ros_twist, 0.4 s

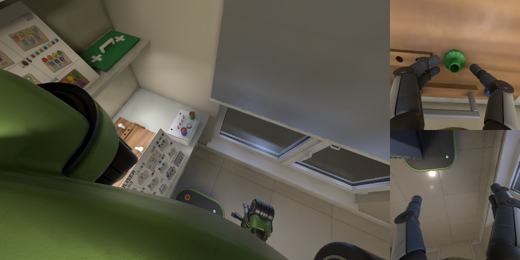R 152 -219 70, 11 0 -99, 99 0 11, 126, tips 0 -75 146, 12 74 147, -12 74 147. L 153 685 50, 0 0 -100, -100 2 0, 57, tips 0 37 145, 12 -37 146, -12 -36 146. Base. Head 25 62. Camera 89 29 991, 43 20 -88, 42 -91 0

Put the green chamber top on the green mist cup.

right_twist: {linear: {x: 0.000, y: 0.000, z: 0.000}, angular: {x: 0.00, y: 0.00, z: 0.00}}
right_gripper: {position: 0.126}
right_thumb: {thumb_x: 0.000, thumb_y: 0.000, thumb_z: 0.000}
right_index: {index_x: 0.000, index_y: 0.000, index_z: 0.000}
right_middle: {middle_x: 0.000, middle_y: 0.000, middle_z: 0.000}
left_twist: {linear: {x: 0.000, y: 0.000, z: -0.037}, angular: {x: 0.00, y: 0.00, z: 0.00}}
left_gripper: {position: 0.057}
left_thumb: {thumb_x: 0.000, thumb_y: 0.000, thumb_z: 0.000}
left_index: {index_x: 0.000, index_y: 0.000, index_z: 0.000}
left_middle: {middle_x: 0.000, middle_y: 0.000, middle_z: 0.000}
cmd_vel: {linear: {x: 0.000, y: 0.000}, angular: {z: 0.000}}
head: {pan: 0.00, tilt: 0.00}
